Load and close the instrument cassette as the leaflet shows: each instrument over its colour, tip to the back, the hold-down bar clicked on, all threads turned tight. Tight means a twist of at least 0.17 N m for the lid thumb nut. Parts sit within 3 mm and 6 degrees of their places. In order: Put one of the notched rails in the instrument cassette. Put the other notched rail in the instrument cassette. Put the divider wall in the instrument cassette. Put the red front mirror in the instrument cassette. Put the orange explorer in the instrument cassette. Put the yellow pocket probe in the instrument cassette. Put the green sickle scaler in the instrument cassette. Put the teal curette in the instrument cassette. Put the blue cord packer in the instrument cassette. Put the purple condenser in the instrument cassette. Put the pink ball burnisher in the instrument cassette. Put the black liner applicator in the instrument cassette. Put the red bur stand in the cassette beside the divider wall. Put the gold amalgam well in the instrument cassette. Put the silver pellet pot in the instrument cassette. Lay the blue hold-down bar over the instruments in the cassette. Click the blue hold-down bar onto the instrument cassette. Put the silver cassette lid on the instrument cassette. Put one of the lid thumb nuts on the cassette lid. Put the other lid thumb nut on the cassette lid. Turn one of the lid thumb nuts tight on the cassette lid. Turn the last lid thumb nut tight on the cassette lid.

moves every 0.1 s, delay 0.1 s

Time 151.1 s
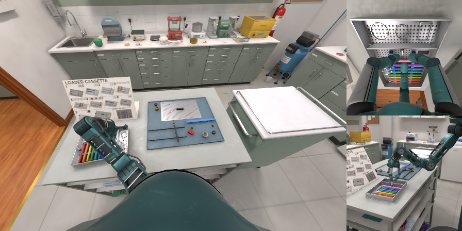C550 R409655331484599496470492405017t500480652i517510653m490506653e458629280

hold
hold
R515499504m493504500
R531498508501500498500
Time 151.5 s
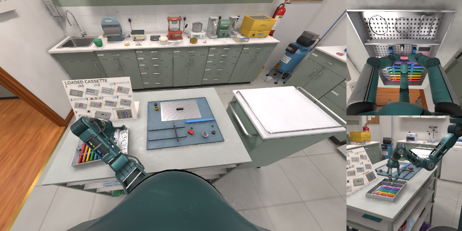C550 R407655331483598496470491405017t500480652i517510653m490506653e457628280

R548498511501501497500m494503500
R559497514500501497500
R563497515500500496500
R563497515501500496500
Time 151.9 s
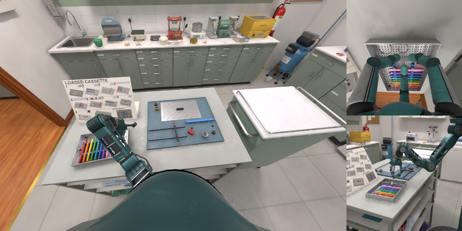C550 R426654335486599498469493405022t500480652i517510653m483510653e466634281

R562497514501500496500
R562497515500500495500
R563497515500501495500
R563497515501501496500
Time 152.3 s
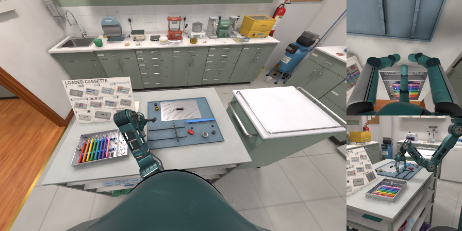C550 R457653343493600498468496405022t500480652i517510653m483510653e482638283

R562496515501500496500
R561497514501500496500
R550498512501500496500
R537498509
